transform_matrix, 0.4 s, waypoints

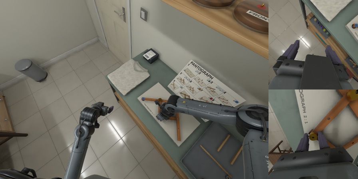R 414 -150 52, 0 0 -100, 83 -56 0, 33. L 369 261 157, 47 2 -88, 1 -100 -2, 94. Base. Camera 220 14 860, 42 10 -90, 23 -97 0
right matrix: 0.556 0.831 0.003 0.414 0.831 -0.556 0.001 -0.150 0.002 0.002 -1.000 0.052; gripper: 0.033
left matrix: 0.883 0.006 0.470 0.369 -0.003 -1.000 0.019 0.261 0.470 -0.019 -0.882 0.157; gripper: 0.094
base: 0.000 0.000 0.000

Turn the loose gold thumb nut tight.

right matrix: -0.299 0.954 0.002 0.413 0.954 0.299 0.003 -0.150 0.002 0.003 -1.000 0.053
left matrix: 0.883 0.006 0.470 0.369 -0.003 -1.000 0.019 0.261 0.470 -0.018 -0.882 0.158
